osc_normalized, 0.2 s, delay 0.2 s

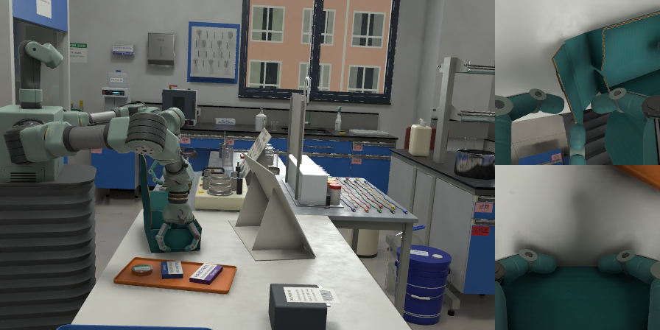R 459 -202 856, -1 -5 -100, -89 46 -2, 51, tips 0 -34 135, 29 17 135, -29 17 134. L 457 96 992, -7 -23 -97, 31 -93 20, 33, tips 0 25 133, 21 -12 133, -21 -12 133. Base. Camera 278 -1675 1389, 25 95 -17, 97 -25 5

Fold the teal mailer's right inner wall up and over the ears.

[0.000, 0.000, 0.000, 0.000, 0.000, 0.000, 0.11, 0.000, 0.000, 0.000, 0.000, 0.000, 0.000, 0.000, 0.000, 0.000, 0.065, 0.066, -0.071, -0.092, 0.177, 0.372, 0.35, 0.000, 0.021, 0.000, 0.018, -0.010, 0.000, -0.015, -0.008, 0.002, 0.000, 0.000, 0.000]
